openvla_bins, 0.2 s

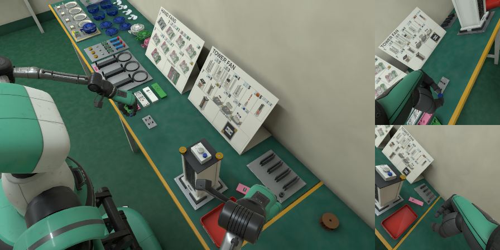R 159 216 652, 4 61 79, 67 -60 44, 5, tips 15 33 125, 15 61 126, 7 43 74, -10 40 66, -21 39 60. L -259 -51 1181, 4 61 79, -100 8 -2, 3, tips 15 -33 124, 16 -57 126, 6 -44 68, -9 -40 60, -21 -40 54. Base. Camera 985, -4 -61 -79

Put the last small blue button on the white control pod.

128 128 128 128 128 128 12 128 128 128 128 128 128 128 128 128 128 128 128 128 128 128 150 133 98 128 122 120 0 128 128 128 128 128 128 128 128 128 128 128 128 128 128 128 128 128 128
